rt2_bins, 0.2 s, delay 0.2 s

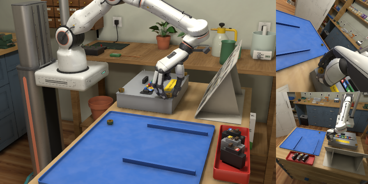R 632 -158 94, 0 1 -100, -81 -58 0, 29, tips 20 41 176, 34 91 178, 8 91 177, -14 58 83, -31 57 76. Base. Camera 950 -1406 599, -32 87 -36, 94 34 -2

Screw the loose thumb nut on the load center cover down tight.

0 128 128 127 128 129 205 200 128 128 128 128 128 128 129 129 129 128 128 130 128 127 130 128 128 128
